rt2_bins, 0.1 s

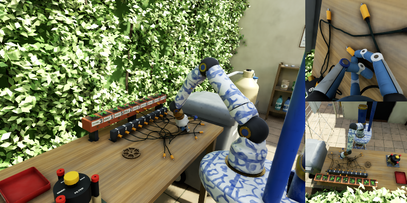R 488 -277 13, -5 -61 -79, 6 79 -61, 15, tips 0 29 102, 8 -1 143, -9 0 143. Base. Camera -41 803 602, 58 -75 -32, -78 -62 4

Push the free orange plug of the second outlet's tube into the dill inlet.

0 128 128 128 128 128 128 230 128 128 128 128 128 128 128 128 128 128 128 128
